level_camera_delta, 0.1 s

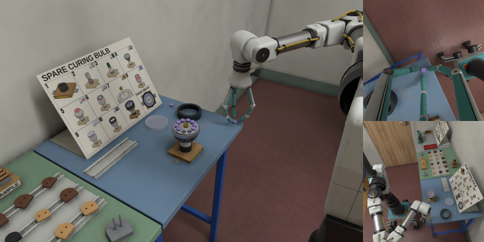R 207 618 907, 0 100 0, 5 0 -100, 25, tips 0 -19 200, 16 9 200, -16 10 200. Base. Camera 644, 0 57 82, 100 0 0

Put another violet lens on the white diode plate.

R500511499500500500491t500506500i496497500m505497500 B500500500
